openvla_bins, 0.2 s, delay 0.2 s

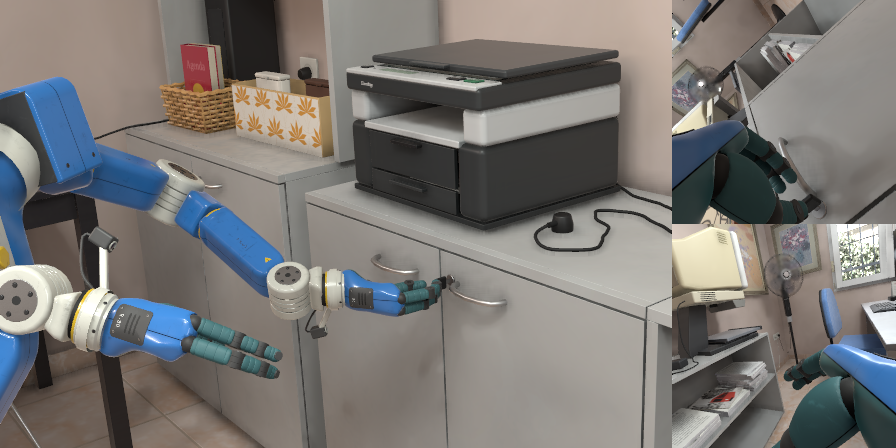R -100 134 975, 77 36 54, 57 2 -82, 96, tips 15 -12 123, 21 106 124, 4 106 125. L 147 105 1515, 82 -19 54, -57 -19 80, 20, tips 15 -29 125, 21 -64 126, 4 -64 125. Base. Camera 1225, -7 -95 -30

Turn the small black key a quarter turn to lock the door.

128 128 128 128 128 128 255 128 128 128 128 128 128 128 128 128 131 128 130 128 128 128 53 128 128 128 128 128 128 128 128 128 128 128 128
